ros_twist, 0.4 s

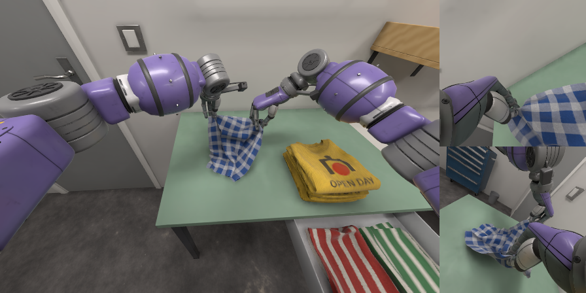R 610 -143 932, 0 3 -100, 15 99 2, 0, tips 16 40 124, 22 52 126, 3 50 126, -13 47 121. L 672 24 937, 7 1 -100, -98 -19 -7, 0, tips 17 -46 122, 23 -54 126, 6 -49 124, -13 -47 122. Base. Head 0 45. Camera 186 0 1251, 71 0 -71, 0 -100 0

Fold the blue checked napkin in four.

right_twist: {linear: {x: -0.025, y: 0.026, z: 0.083}, angular: {x: 0.03, y: -0.01, z: -0.05}}
right_gripper: {position: 0.000}
right_thumb: {thumb_x: 0.000, thumb_y: 0.000, thumb_z: 0.000}
right_index: {index_x: 0.000, index_y: 0.000, index_z: 0.000}
right_middle: {middle_x: 0.000, middle_y: 0.000, middle_z: 0.000}
right_ring: {ring_x: 0.000, ring_y: 0.000, ring_z: 0.000}
left_twist: {linear: {x: -0.066, y: 0.034, z: 0.076}, angular: {x: 0.01, y: -0.03, z: -0.03}}
left_gripper: {position: 0.000}
left_thumb: {thumb_x: 0.000, thumb_y: 0.000, thumb_z: 0.000}
left_index: {index_x: 0.000, index_y: 0.000, index_z: 0.000}
left_middle: {middle_x: 0.000, middle_y: 0.000, middle_z: 0.000}
left_ring: {ring_x: 0.000, ring_y: 0.000, ring_z: 0.000}
cmd_vel: {linear: {x: 0.000, y: 0.000}, angular: {z: 0.000}}
head: {pan: 0.00, tilt: 0.00}
